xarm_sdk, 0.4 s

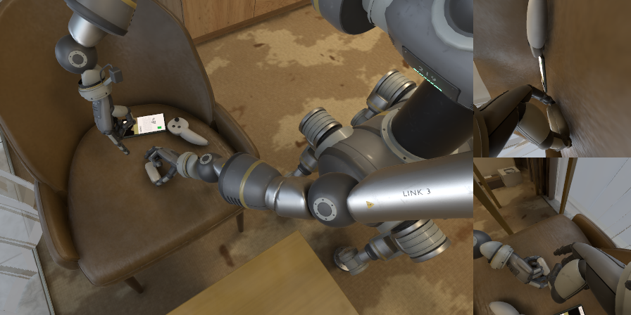R 660 -360 617, -59 13 -80, 74 48 -47, 15, tips 19 39 69, 18 95 102, 5 36 63, -9 34 56, -19 32 50. L 659 -320 471, 79 -16 -59, 16 99 -6, 66, tips 15 -3 104, 19 -74 107, 5 -89 105, -8 -33 56, -18 -32 51. Camera 691 103 1203, -30 -41 -86, -85 53 4
right.set_servo_cartesian([660.3, -360.4, 617.5, -149.4, -22.2, 110.2])
right.set_gripper_position(153)
right.move_thumb(19.4, 38.7, 68.9)
right.move_index(18.3, 95.3, 101.6)
right.move_middle(5.1, 36.4, 62.7)
right.move_ring(-8.8, 33.9, 55.6)
right.move_little(-18.5, 32.2, 49.9)
left.set_servo_cartesian([659.2, -319.6, 470.6, -174.5, 53.6, 175.4])
left.set_gripper_position(698)
left.move_thumb(15.0, -2.9, 104.3)
left.move_index(18.7, -74.1, 107.1)
left.move_middle(5.3, -89.5, 105.3)
left.move_ring(-8.5, -33.4, 56.1)
left.move_little(-17.5, -32.3, 50.5)

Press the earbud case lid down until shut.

right.set_servo_cartesian([660.4, -360.4, 617.4, -149.3, -22.3, 110.3])
right.set_gripper_position(159)
right.move_thumb(19.0, 38.5, 68.9)
right.move_index(18.3, 95.6, 101.9)
right.move_middle(5.0, 36.4, 63.1)
right.move_little(-18.4, 32.2, 49.8)
left.set_servo_cartesian([659.4, -319.8, 470.7, -174.5, 53.6, 175.4])
left.set_gripper_position(850)
left.move_thumb(10.9, 16.0, 101.3)
left.move_index(18.7, -79.1, 107.1)
left.move_ring(-8.6, -33.2, 56.0)
left.move_little(-17.2, -32.3, 50.5)
